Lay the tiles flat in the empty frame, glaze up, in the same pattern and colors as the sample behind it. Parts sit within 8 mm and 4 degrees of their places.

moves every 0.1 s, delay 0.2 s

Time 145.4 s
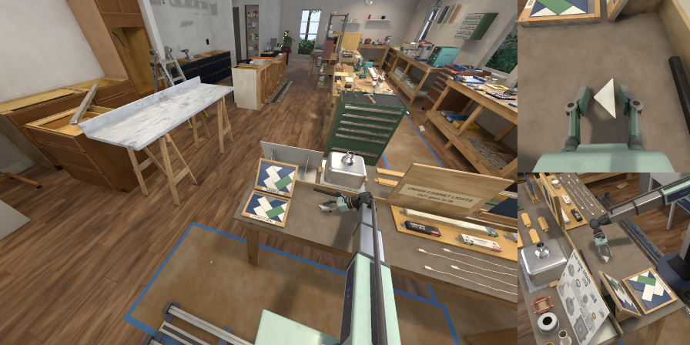C541 R599716412426561527534500594050e629675377

R500500500499499500460
R500500500500499500460
R500500500500500500460
R500500500500500500460
R500500500500500500490
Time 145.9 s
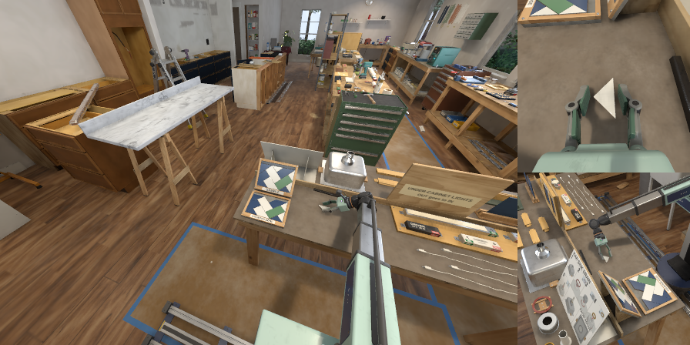C541 R599717412426562526533500594048e629675377

R500500500500500500490
R500500500500500500490
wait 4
R500492500501500499500
R498483500502501499500
R489471502503502498500
R477465505504502498500
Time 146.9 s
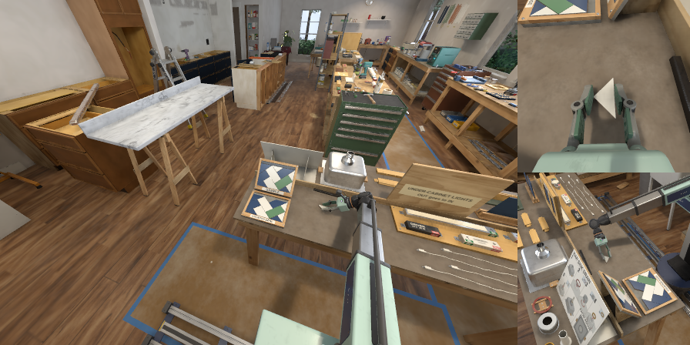C541 R599716412426562526534500594035e629674377

R457467508503502498500
R439475511502501498500
R426485513501500499500
R420494515500499500500
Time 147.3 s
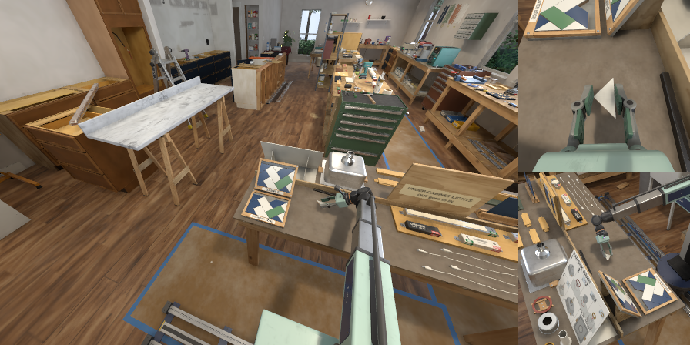C541 R593706414428562530535496593035e622665376

R419499515499498501500
R418501515
R417501515499498502500
R417501514
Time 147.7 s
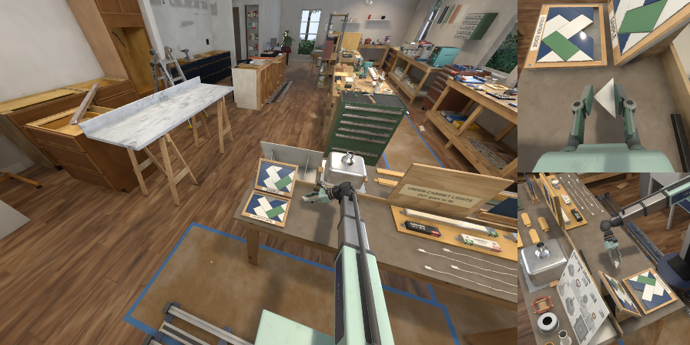C541 R568703418428563530535495594035e600661379

R418501514499499502500
R421503514499499501500
R428504513499499501500
R439507511499499501500
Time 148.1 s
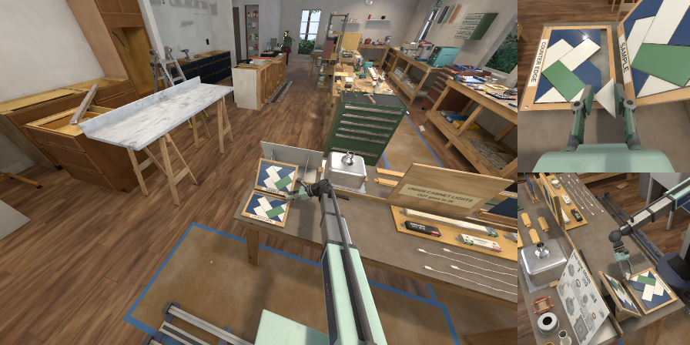C541 R544703423427562528533497594035e577662384

R455509508499499502500
R470511505498500501500
R484508503
hold
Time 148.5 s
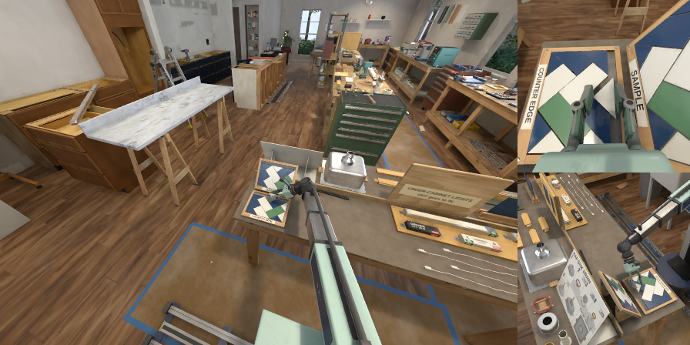C541 R519705427426562526532499595035e559664388

hold
hold
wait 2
R500500500
hold
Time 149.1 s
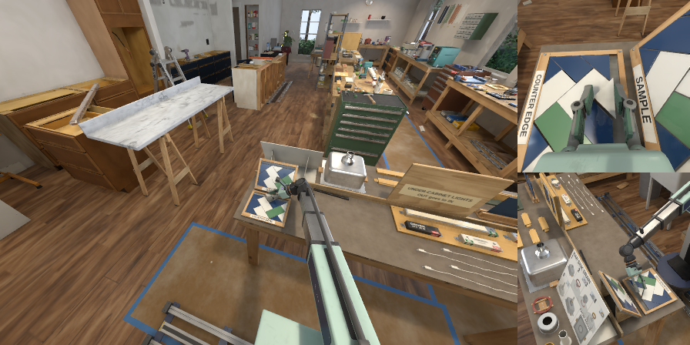C541 R515707428426562525532500595035e556666389

hold
R500505500500500501500
R500510500
R500512500
R500511500
R500509499
R500508499
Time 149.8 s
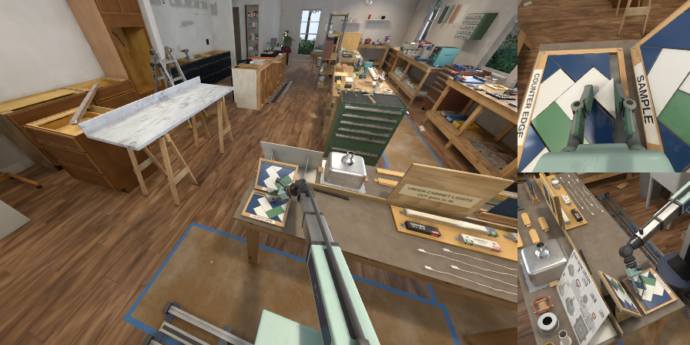C541 R515710428425561525532500595035e556668390

R499507498
R499505497
R498503497
hold
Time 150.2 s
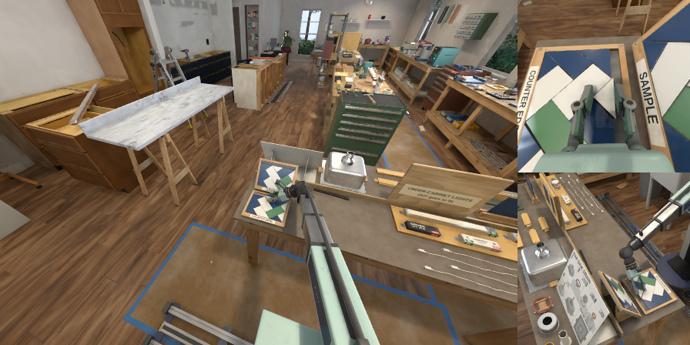C541 R515712428425561525532500595035e556671389

hold
hold
R500500500500500500510
R500500500500500500509
hold
